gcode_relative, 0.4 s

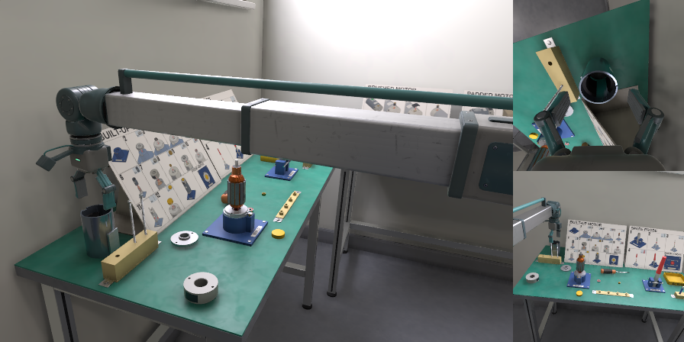R 1065 -90 130, 0 0 -100, 98 -21 0, 92. Base. Camera 452 498 500, 33 -88 -35, -93 -35 2

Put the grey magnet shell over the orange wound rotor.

G91 G1 X-0.2 Y0.0 Z-19.5
